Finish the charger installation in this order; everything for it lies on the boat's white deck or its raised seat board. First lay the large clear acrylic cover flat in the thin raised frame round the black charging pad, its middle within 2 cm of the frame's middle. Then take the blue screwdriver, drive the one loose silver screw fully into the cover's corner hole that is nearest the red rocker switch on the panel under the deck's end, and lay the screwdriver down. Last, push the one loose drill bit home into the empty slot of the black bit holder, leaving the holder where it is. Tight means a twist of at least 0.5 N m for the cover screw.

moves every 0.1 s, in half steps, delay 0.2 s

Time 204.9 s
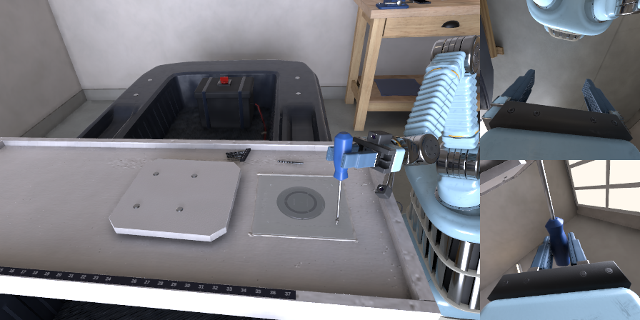C536 R538590371411475461544481412032e635574453 L698588380500600500599500488094e753571419

R499480504
R499476504
R497474503
R497474503
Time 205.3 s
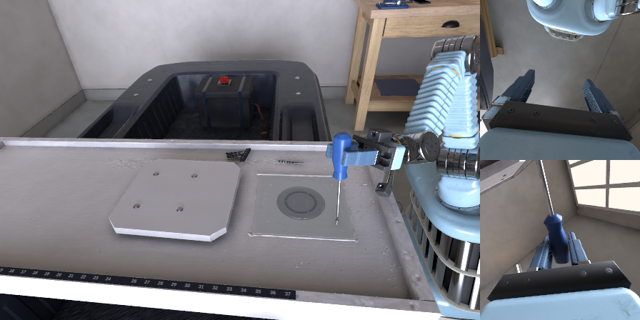C536 R538588371411475461544481412034e635573454 L698588380500600500599500488094e753571419

R499480504
R501486502
hold
hold
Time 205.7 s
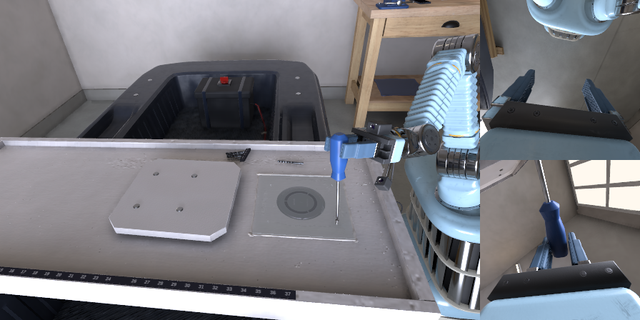C536 R537584371411475461544481412034e636573454 L698588380500600500599500488094e753571419

hold
R501496502500500500466
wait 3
R504496501
hold
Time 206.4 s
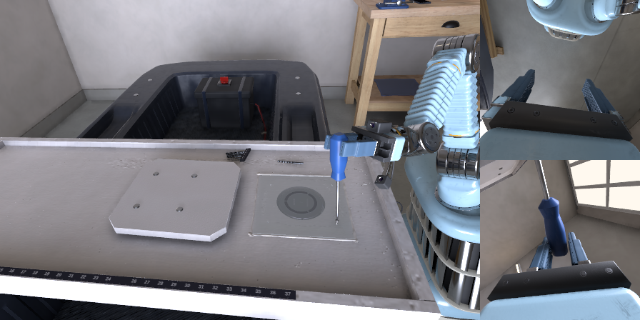C536 R537584371411475461544481412029e636573454 L698588380500600500599500488094e753571419

hold
hold
R502498499502496500500
R503498495505490503500
R503498488508484502500
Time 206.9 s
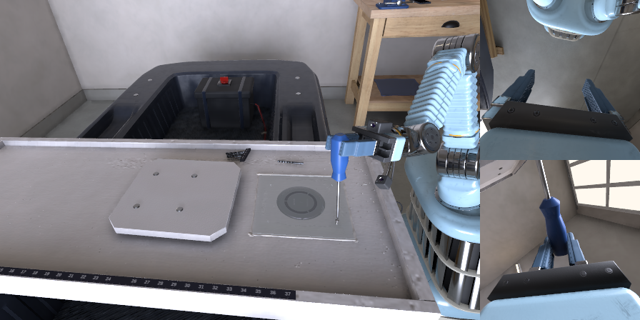C536 R537584371412475460545481413028e636573454 L698588380500600500599500488094e753571419

R502500486510480501500
R501500482512478501500
R503500480514478503500
R505500481514478503500
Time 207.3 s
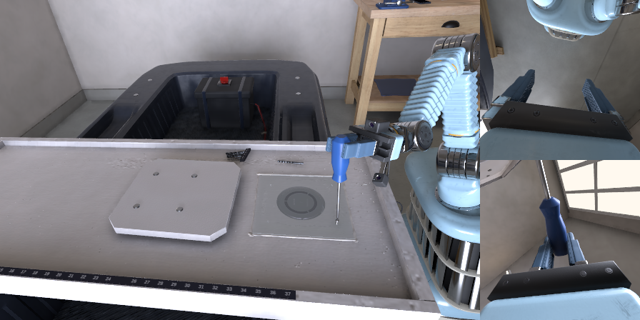C536 R537583368418476448556486418028e636573456 L698588380500600500599500488094e753571419

R507500481512478503500
R507500481512478503500
R509500482511478505500
R510500486509480504500
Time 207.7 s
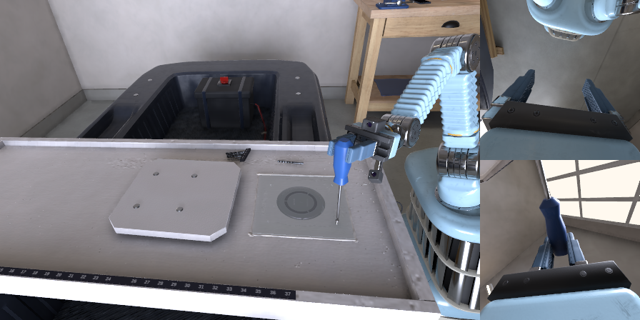C536 R538583364427479435568494426028e636574456 L698588380500600500599500488094e753571419

R509500490507484504500
R506500493
R503500497504496501500
R502500500
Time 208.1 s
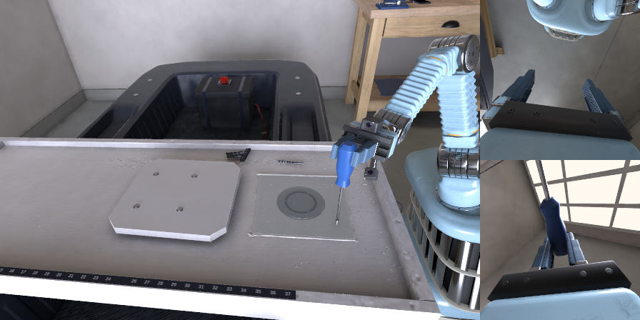C536 R539583362435480427575499433028e635574457 L698588380500600500599500488094e753571419

hold
hold
R504502501500490500500
R504502499500480500500
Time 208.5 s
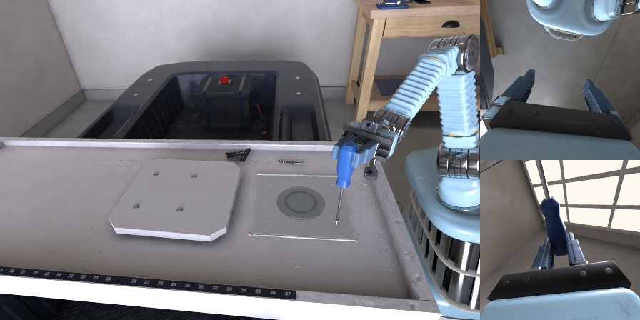C536 R539583361435480427575500434028e635574457 L698588380500600500599500488094e753571419

R505502497502466500500
R507502498502458500500
R507502498502452500500
R509502498502452500500
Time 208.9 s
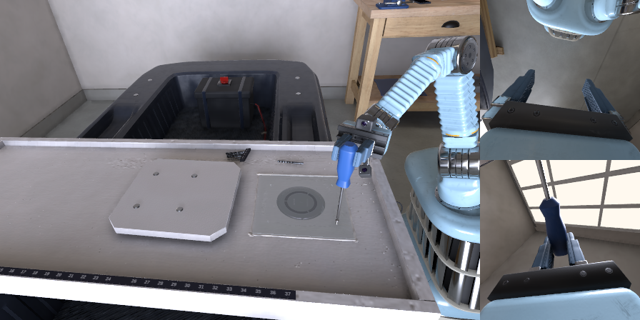C536 R540583361451480415586499450028e632575456 L698588380500600500599500488094e753571419

R509502498502452500500
R509500498500452500500
R509500498500450500500
R508500500500452502500
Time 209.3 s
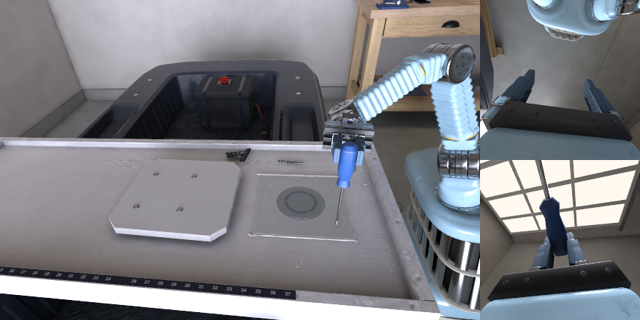C536 R541583361480480404598499480028e625577447 L698588380500600500599500488094e753571419

R506500500500460502500
R506500501500468502500
R504500501500480502500
hold
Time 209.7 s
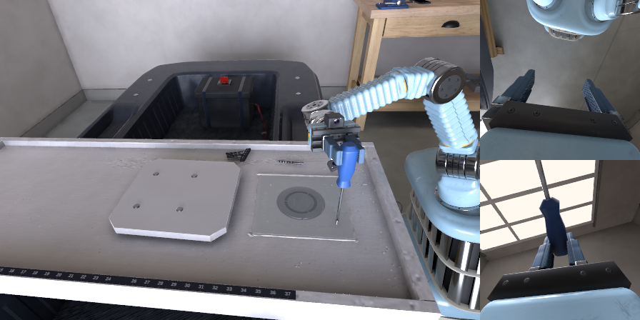C536 R542583360508480402600499508028e615584436 L698588380500600500599500488094e754571419

hold
hold
R500502500500508500500
R500506500502518500500
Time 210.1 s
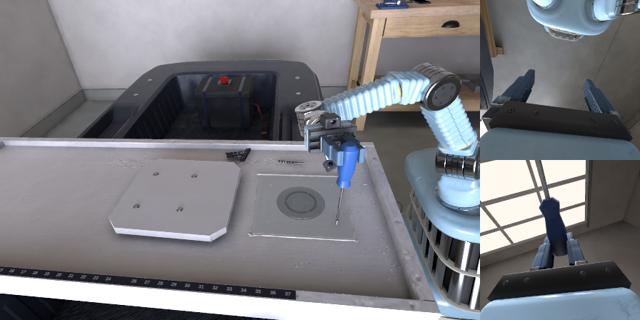C536 R542583361511480403599499511028e614585435 L698588380500600500599500488094e753571419

R498508500502528500500
R494512500502536500500
R494512500502542499500
R493512502504544499500
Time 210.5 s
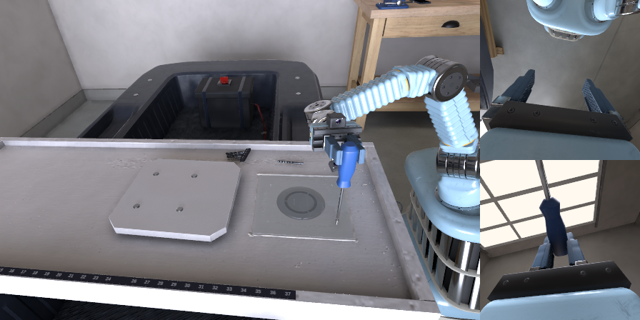C536 R541583361493480402600500493028e620580441 L698588380500600500599500488094e753571419

R493512502504544499500
R493512502504544499500
R493514504505546497500
R495514505505546497500
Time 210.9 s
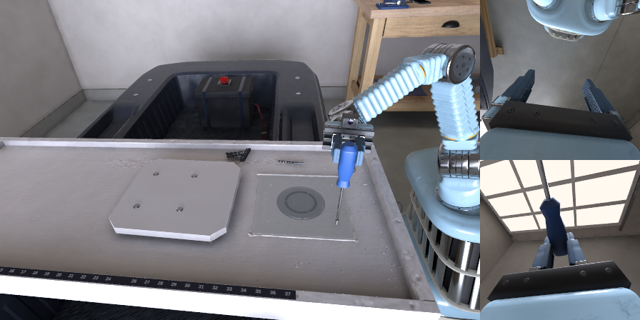C536 R540583361465479408594500465028e629576451 L698588380500600500599500488094e753571419

R495514505505546497500
R495514505505546497500
R495514505503544497500
R495514505503544497500
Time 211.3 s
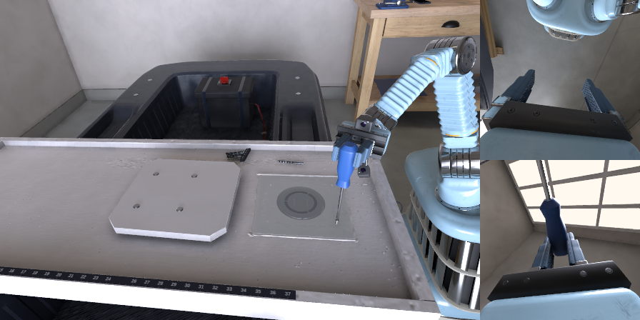C536 R540583361440480423579501438029e633574457 L698588380500600500599500488094e753571419

R495514505503546497500
R494514507503546497500
R496514507501546496500
R496512507501546496500
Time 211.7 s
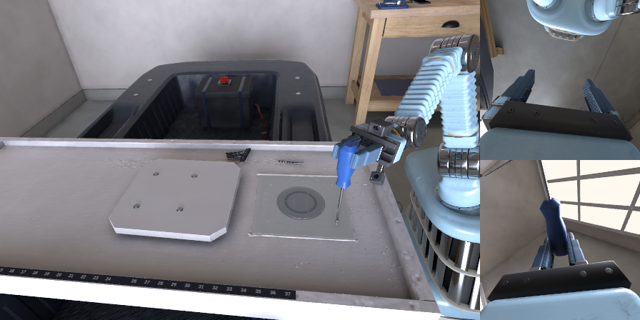C536 R539583362420480443558501418029e635574454 L698588380500600500599500488094e753571419

R496512507501546496500
R496512507500546498500
R498512508500546498500
R498512508500548498500
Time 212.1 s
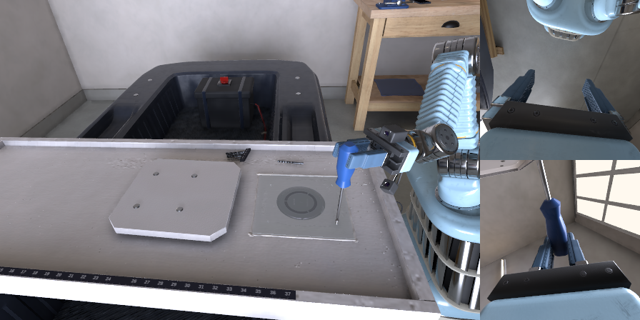C536 R539583363407480469531501405029e632574448 L698588380500600500599500488094e753571419

R498512508500548498500
R499510506500546498500
R500510506500546498500
R502510507500546498500
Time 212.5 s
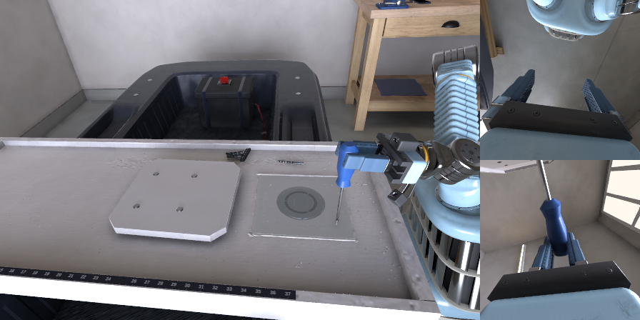C536 R538583364402480499501501400029e627577437 L698588380500600500599500488094e753571419

R502510509500546498500
R502510507500546498500
R502510507500548500500
R503508505500546500500e473550421
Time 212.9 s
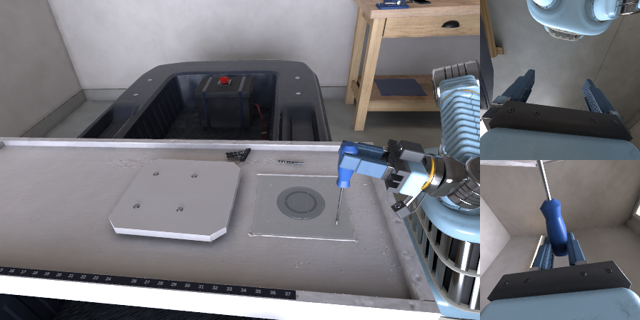C536 R539583365406480527472501404029e622583423 L698588380500600500599500488094e753571419

R505510505500540498500
R502508507499532498500
R503508503500520498500
hold
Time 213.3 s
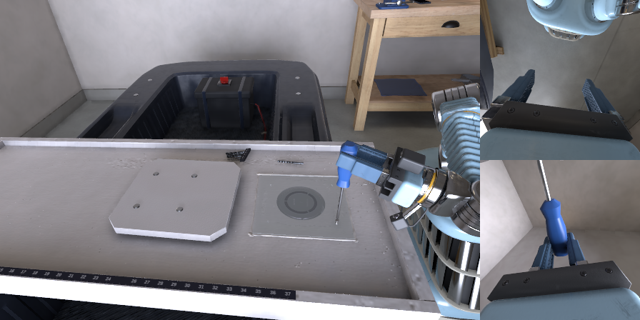C536 R539583366416480550449500414029e618591410 L698588380500600500599500488094e753571419

hold
R501508502
hold
R501508502500498498500
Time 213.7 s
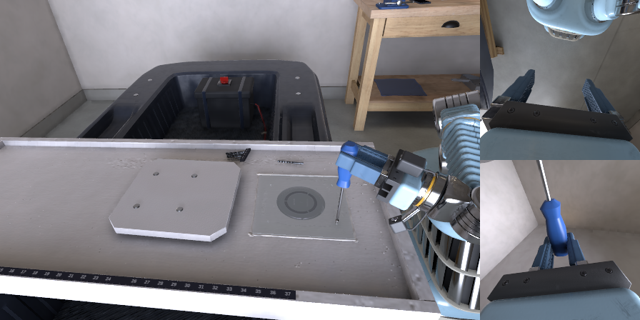C536 R539583366418480553446500416029e618592409 L698588380500600500599500488094e753571419

R500506500500490498500
R498504500499478498500
R498502500499466498500
R500502498500458498500
